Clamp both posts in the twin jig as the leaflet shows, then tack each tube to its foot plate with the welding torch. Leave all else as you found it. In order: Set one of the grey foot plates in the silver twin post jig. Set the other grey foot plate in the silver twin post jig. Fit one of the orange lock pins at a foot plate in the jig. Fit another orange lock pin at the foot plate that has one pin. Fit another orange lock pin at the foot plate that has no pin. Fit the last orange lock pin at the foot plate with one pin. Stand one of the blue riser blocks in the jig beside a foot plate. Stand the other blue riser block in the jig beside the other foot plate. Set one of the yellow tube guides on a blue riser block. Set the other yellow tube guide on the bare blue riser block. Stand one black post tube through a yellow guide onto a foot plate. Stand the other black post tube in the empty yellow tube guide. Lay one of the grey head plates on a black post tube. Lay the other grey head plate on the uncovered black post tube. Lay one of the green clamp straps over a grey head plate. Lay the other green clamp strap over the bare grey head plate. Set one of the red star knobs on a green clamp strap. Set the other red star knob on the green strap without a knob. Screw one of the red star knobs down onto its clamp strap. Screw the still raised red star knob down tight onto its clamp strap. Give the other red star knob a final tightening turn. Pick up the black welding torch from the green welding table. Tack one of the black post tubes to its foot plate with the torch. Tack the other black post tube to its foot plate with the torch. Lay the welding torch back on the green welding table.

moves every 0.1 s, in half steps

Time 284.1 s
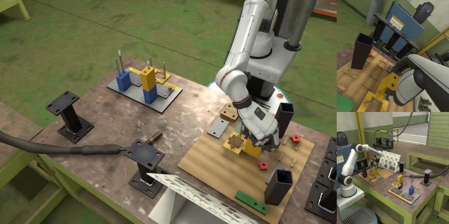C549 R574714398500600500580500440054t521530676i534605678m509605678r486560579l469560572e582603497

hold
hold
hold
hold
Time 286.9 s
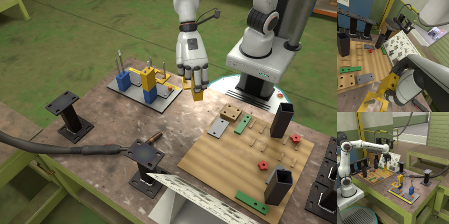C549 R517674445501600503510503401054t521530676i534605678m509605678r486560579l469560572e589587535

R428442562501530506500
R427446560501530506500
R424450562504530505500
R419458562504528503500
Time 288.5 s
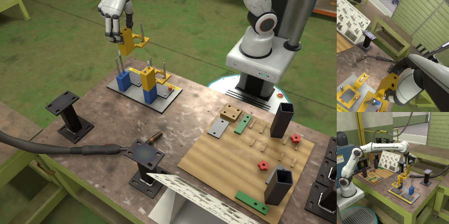C549 R443654497501600503450503414054t521530676i534605678m509605678r486560579l469560572e556599540

R433496549500510500500
R452500535498508501500
R469504524
R489510510501502502500
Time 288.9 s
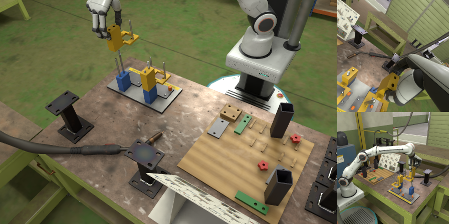C549 R431655505501600501445502417054t521530676i534605678m509605678r486560579l469560572e545608542

R499516503
R504510498
hold
hold
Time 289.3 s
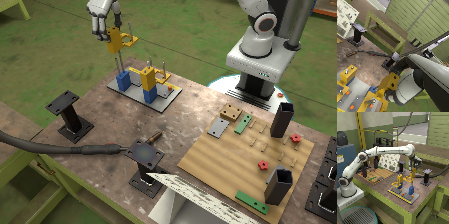C549 R430658505501600502444502417054t521530676i534605678m509605678r486560579l469560572e546607542

R503494501
hold
hold
R506494499
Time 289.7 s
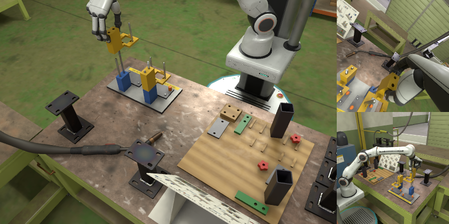C549 R430658505501600502444502417054t521530676i534605678m509605678r486560579l469560572e546607542

hold
R506492499
hold
hold
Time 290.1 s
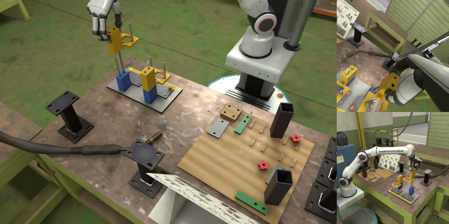C549 R431658505501600502444502417054t521530676i534605678m509605678r486560579l469560572e546607542

R503494501
hold
hold
hold
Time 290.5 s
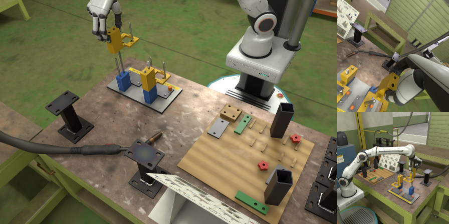C549 R430658505501600502444502417054t521530676i534605678m509605678r486560579l469560572e546607542

hold
hold
hold
hold
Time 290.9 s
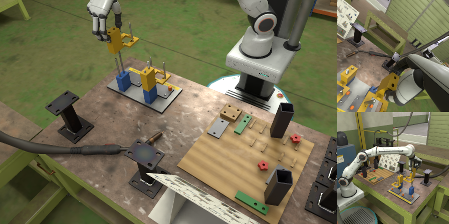C549 R430658505501600502444502417054t521530676i534605678m509605678r486560579l469560572e546607542

hold
hold
hold
hold
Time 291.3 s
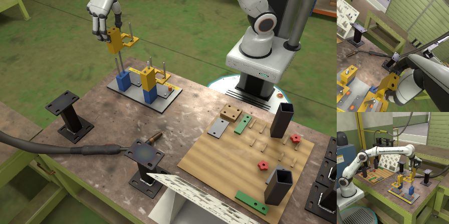C549 R430658505501600502444502417054t521530676i534605678m509605678r486560579l469560572e546607542

hold
hold
hold
hold
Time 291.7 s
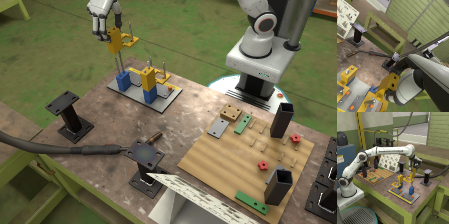C549 R430658505501600502444502417054t521530676i534605678m509605678r486560579l469560572e546607542

hold
hold
hold
hold
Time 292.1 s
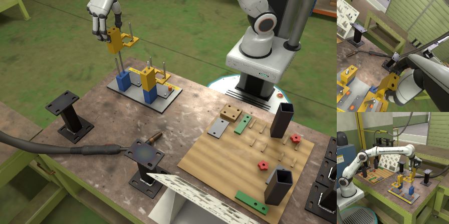C549 R430658505501600502444502417054t521530676i534605678m509605678r486560579l469560572e546607542

hold
R504498500501502502500
R506500499
R506502499
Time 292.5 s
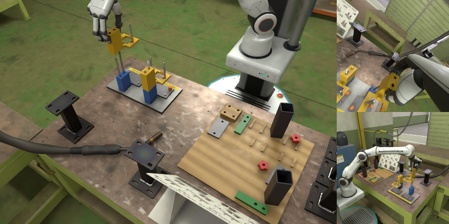C549 R431659505500600502444502417054t521530676i534605678m509605678r486560579l469560572e547606542

R504502500
R504504500500500500500
R504502500
R503502501
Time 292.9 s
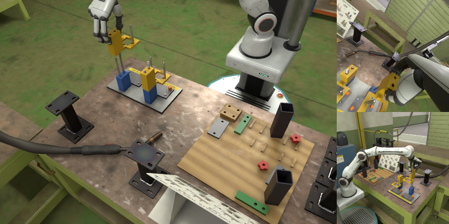C549 R431661505500600502444501417054t521530676i534605678m509605678r486560579l469560572e548606542

R503504501
R503504501
Rt502533492i498484497
hold
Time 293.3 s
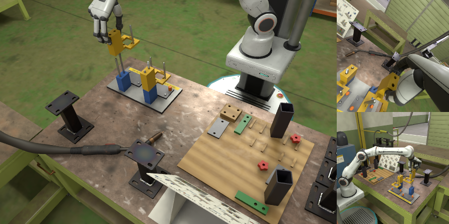C549 R431661505500600502444501417054t521530676i534605678m509605678r486560579l469560572e548606542

hold
R502500499
R499498498
R501498497
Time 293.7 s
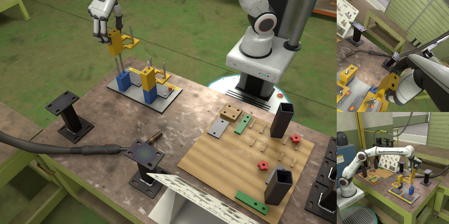C549 R431661505500600502443502418054t521530676i533605678m509605678r486560579l469560572e547606542

R505498497
R509498500
R508498503
R505498506
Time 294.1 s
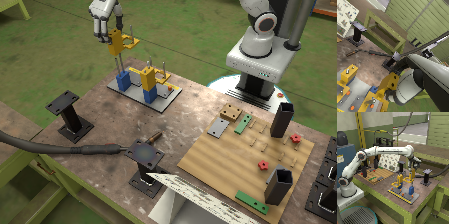C549 R431661505500600502444502417054t521530676i533605678m509605678r486560579l469560572e548605542

R504498507
R501498506
R498498505
R496498502
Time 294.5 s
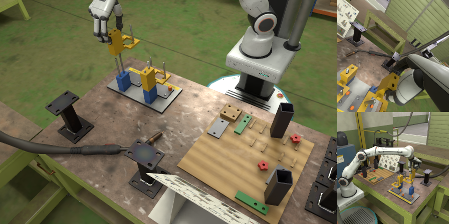C549 R431661506500600502444501417054t521530676i533605678m509605678r486560579l469560572e548606542

R497498499
R500498496
R503498492
R505498493
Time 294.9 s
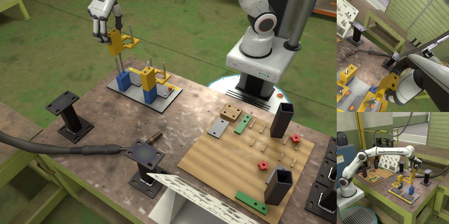C549 R430661505500600502443502418054t521530676i533605678m509605678r486560579l469560572e547606542

R509498496
R511498499
R510498502t503532492
R505498506
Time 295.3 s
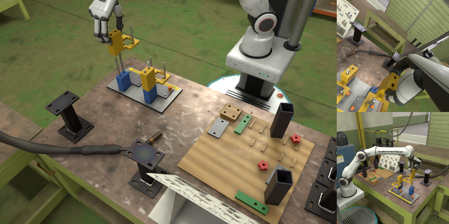C549 R432661505500600502444502417054t521530676i533605678m509605678r486560579l469560572e549605542

R503500510
R500500504
R500502500
R499504498
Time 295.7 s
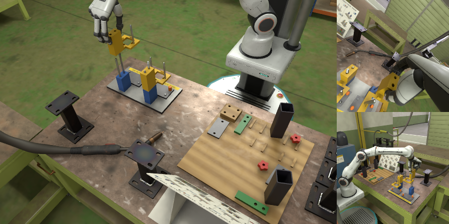C549 R431661505500600502444501417054t521530676i533605678m509605678r486560579l469560572e548605542

R502506499
hold
hold
hold
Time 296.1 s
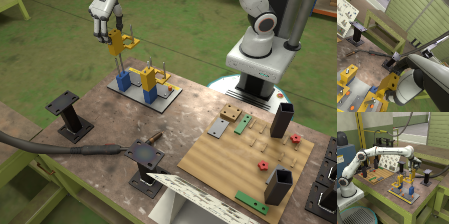C549 R431661505500600502443501418054t521530676i533605678m509605678r486560579l469560572e548605542

R499502498t503533491
R498498496
R500496496
R505496496
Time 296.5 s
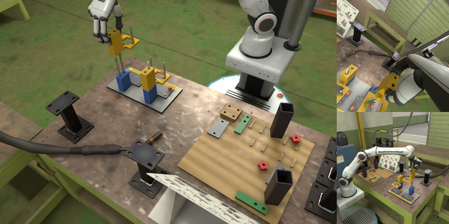C549 R431661505500600502443502418054t521530676i533605678m509605678r486560579l469560572e547606542

R508496498
R510498502
R506498508
R503498510
